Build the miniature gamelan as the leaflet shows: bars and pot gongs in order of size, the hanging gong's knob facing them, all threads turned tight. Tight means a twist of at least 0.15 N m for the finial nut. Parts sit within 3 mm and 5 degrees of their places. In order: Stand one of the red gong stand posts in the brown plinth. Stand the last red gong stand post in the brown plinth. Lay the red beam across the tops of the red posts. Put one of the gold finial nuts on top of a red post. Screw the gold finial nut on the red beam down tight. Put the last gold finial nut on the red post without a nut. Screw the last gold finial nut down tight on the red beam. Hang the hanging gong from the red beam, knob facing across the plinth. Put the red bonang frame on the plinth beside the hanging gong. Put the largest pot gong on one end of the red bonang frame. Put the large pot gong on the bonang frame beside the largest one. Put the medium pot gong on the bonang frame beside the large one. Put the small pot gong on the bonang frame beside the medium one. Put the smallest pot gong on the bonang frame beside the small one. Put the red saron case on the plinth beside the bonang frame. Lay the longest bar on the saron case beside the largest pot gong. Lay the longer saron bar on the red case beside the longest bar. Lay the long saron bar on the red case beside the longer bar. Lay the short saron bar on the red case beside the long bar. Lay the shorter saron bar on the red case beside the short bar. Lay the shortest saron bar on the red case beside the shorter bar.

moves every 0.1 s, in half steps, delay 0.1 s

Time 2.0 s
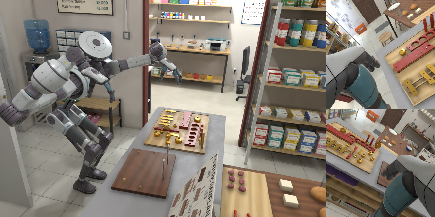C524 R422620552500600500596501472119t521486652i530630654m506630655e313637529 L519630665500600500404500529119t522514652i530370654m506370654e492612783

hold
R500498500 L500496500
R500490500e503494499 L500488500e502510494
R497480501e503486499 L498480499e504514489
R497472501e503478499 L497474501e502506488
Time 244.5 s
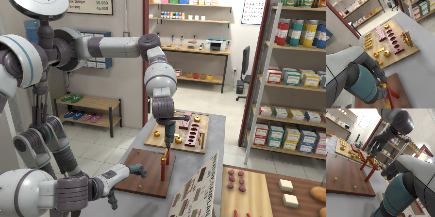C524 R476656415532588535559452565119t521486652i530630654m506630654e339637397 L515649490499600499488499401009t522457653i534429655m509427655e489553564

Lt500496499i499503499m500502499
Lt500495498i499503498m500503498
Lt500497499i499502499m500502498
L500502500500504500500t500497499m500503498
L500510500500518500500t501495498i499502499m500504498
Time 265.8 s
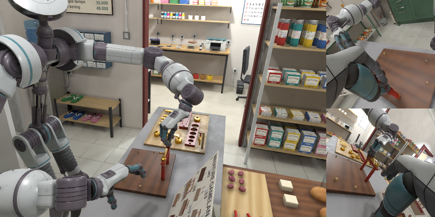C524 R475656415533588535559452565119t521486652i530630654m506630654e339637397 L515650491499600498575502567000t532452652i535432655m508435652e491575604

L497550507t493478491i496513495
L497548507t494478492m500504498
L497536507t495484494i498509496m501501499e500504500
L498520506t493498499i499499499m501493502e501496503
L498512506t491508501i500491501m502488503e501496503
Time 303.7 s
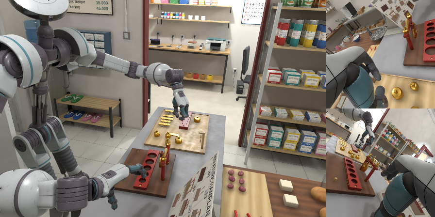C524 R476656415532588535559452565119t521486652i530630654m506630654e339638397 L533649553501600497452503588007t524463633i527425635m508446592e455612666

L551528592501478498500t500499500i500501500
L551528592501480498500t501494497i501507497m501500497
L551528592501480498500t500499500i500499500m501500500
L552528593501478498500t500499501i500498501m500500501
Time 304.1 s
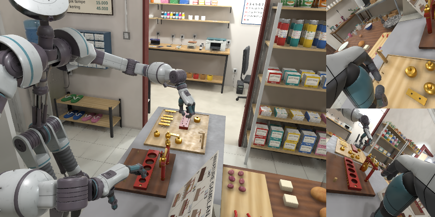C524 R476656415532588535559452565119t521486652i530630654m506630654e339638397 L545656573502600497439504579002t525459632i527428634m509446591e449608674

L551530592501478498500
L551530592501478498500
L551528592499480497500
L549530589501480498500e491492512
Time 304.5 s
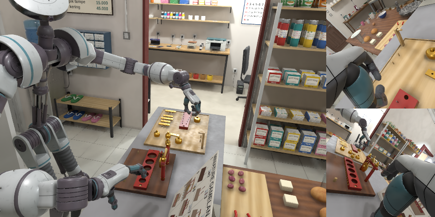C524 R476656415532588535559452565119t521486652i530630654m506630654e339638397 L556662593502600497427504568004t524459634i527425635m508446593e445607678

L550532588501478498500
L546532582501480498500
L539534571501484498500
L528532549501488498500
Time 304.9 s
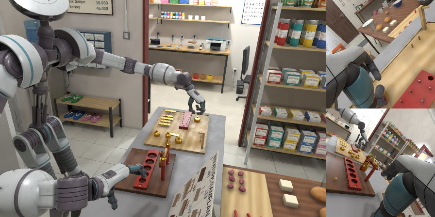C524 R476656415532588535559452565119t521486652i530630654m506630654e339638397 L566669612503600497418504557004t524459634i527425635m508446593e443607680

L516528530501492498500
L506518511
hold
hold
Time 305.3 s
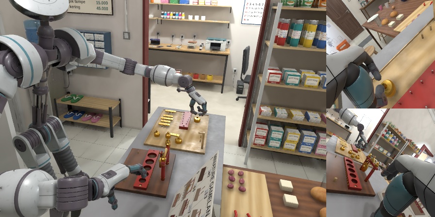C524 R476656415532588535559452565119t521486652i530630654m506630654e339638397 L570674617504600497415505553004t524459634i527425635m508446593e443609679

hold
L501518498
L501532498
L499532497
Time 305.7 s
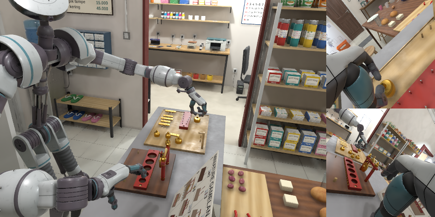C524 R476656415532588535559452565119t521486652i530630654m506630654e339638397 L570677617504600497415505553004t524459634i527425635m508446593e443610678

L500518500
L500508500
L500504500
hold
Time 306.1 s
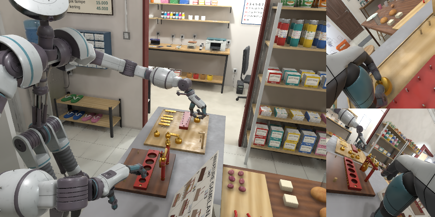C524 R476656415532588535559452565119t521486652i530630654m506630654e339638397 L570679617504600497415505553004t524459633i527425635m508446593e443611678

hold
Lt500498500i500502500
Lt500495500i500505500
hold
Lt500501500i500502500
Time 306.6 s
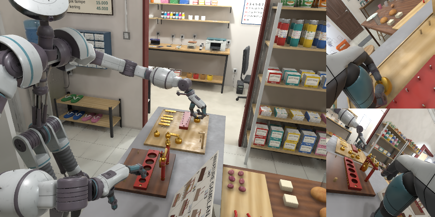C524 R476656415532588535559452565119t521486652i530630654m506630654e339638397 L570679617504600497415505553000t524457634i527427636m508446593e443611677

Lt501497498i501503498m500500499
Lt501493496i501506496m500501496
Lt501490495i501509495
L500496500m500500496
L500488500i502509496m500500496
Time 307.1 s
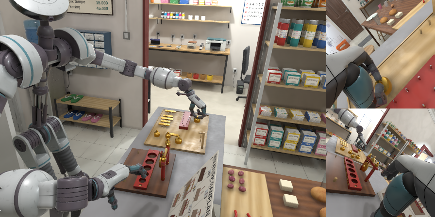C524 R476656415532588535559452565119t521486652i530630654m506630654e339638397 L570680617504600497415505553000t524456632i527429634m508446590e443611677

L502478501m500500496
L500470500m500500496
L500470500t502491496i501508496m500500496
L500474500
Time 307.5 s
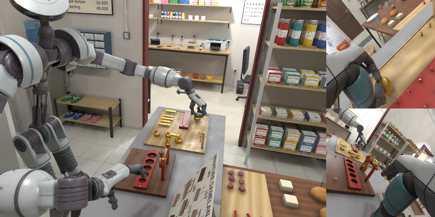C524 R476656415532588535559452565119t521486652i530630654m506630654e339638397 L570676617504600497415505553000t524456632i528429635m508446585e443610678

L500486500m501500496
hold
hold
Lm500498498
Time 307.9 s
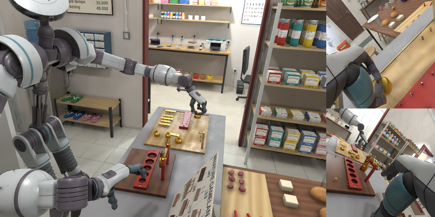C524 R476656415532588535559452565119t521486652i530630654m506630654e339638397 L570672617504600497415505553000t524456632i527429635m509446580e443609679

L499496497
L495482492
L487468482
L476464463e496482511
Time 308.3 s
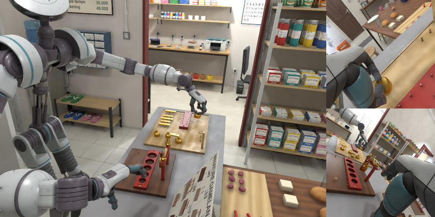C524 R476656415532588535559452565119t521486652i530630654m506630654e339638397 L569670616504600497415505553000t524456632i527429635m509444579e443608679

L462470443e494486510
L452476424500502500500e493494506
L445486413e495502502
L442492410498502499500
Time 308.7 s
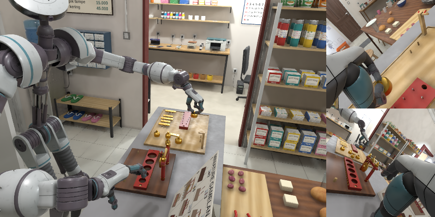C524 R476656415532588535559452565119t521486652i530630654m506630654e339637397 L559663600505600497415506553000t524456632i527429635m509444578e442606681

L441498409499504502500
L442496410
L444496410500502500500
L442498410
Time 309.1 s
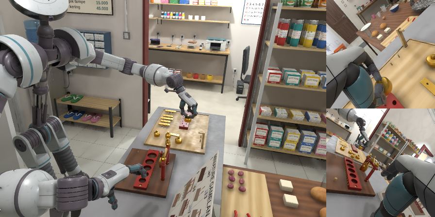C524 R476656415532588535559452565119t521486652i530630654m506630654e339637397 L548663583505600497416505554000t524456632i527429635m509444578e442609680

L442498410500502500500
L442498410500504500500
L442500410
L442500410e518530464
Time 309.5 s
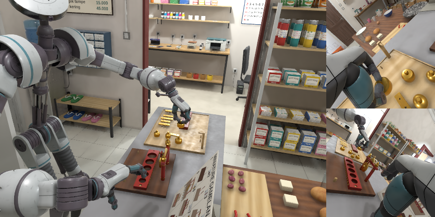C524 R476656415532588535559452565119t521486652i530630654m506630654e339637397 L535663563505600497417506556000t524456632i527429635m509444578e444615674

L442500410499502502500
L443496408
L441498409500504500500
L442498410
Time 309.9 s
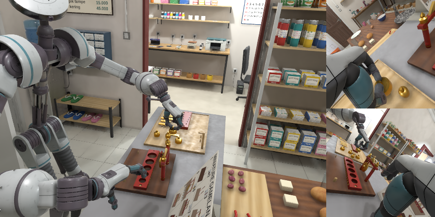C524 R476656415532588535559452565119t521486652i530630654m506630654e339637397 L522663544505600497418506557000t524456632i527429635m509444578e448623665

L442498410
L442500410500502500500e520538435
L444502412e519534434
L446506417500502500500e516534435
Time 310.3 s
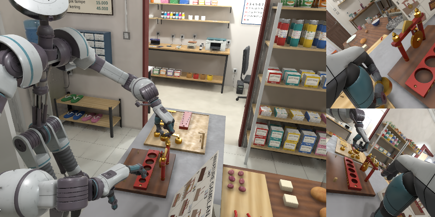C524 R476656415532588535559452565119t521486652i530630654m506630654e339637397 L508663522505600497419506558000t524456632i527429635m509444578e453633648

L452508424500502500500
L458516437500502500500
L467518447
L474526460500502500500
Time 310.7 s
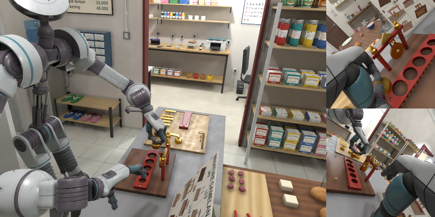C524 R476656415532588535559452565119t521486652i530630654m506630654e339637397 L500665509505600497419506559000t524456632i527429635m509444578e454639638

L482528474
L490526488
L496520494498500499500
L498512499
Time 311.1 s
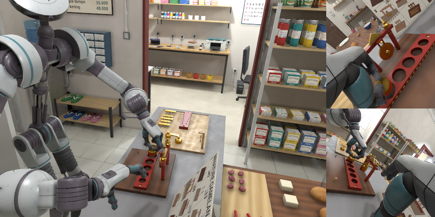C524 R476656415532588535559452565119t521486652i530630654m506630654e339637397 L497671504505600497420506559000t524456632i527429635m509444578e453643633

hold
hold
Lt503491496
hold
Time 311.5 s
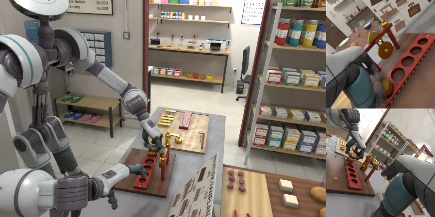C524 R476656415532588535559452565119t521486652i530630654m506630654e339637397 L496672504505600496420507559000t524456632i527429635m509444578e452644633

hold
L502498501
hold
hold
